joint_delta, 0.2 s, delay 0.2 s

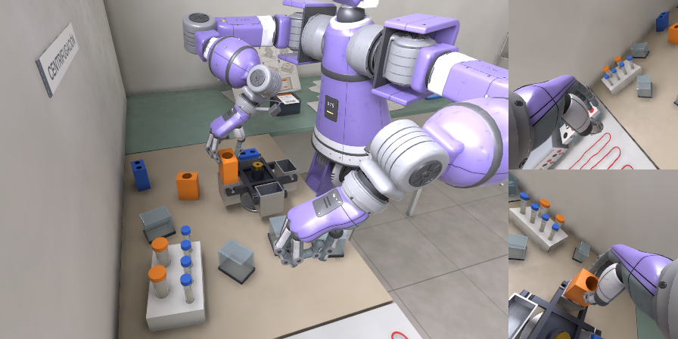R joints 104 24 -105 126 54 -99 117, 380 -45 198, -3 -9 -100, 97 -26 0, 35, tips 15 21 124, 24 71 125, 6 71 125, -10 42 56. L joints 98 80 -88 97 99 -54 -16, 467 370 252, 0 0 -100, -86 50 0, 33, tips 15 -22 124, 24 -70 125, 6 -71 125, -10 -41 66. Torso joints 526. Base. Camera 733 610 657, -46 -68 -56, -83 56 0

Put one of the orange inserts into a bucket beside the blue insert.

R462544466528413549533485t502520495i499490497m500490497r500500501 L499500500499500501499501t500500500i500499500m500500500r500500500 B500500500
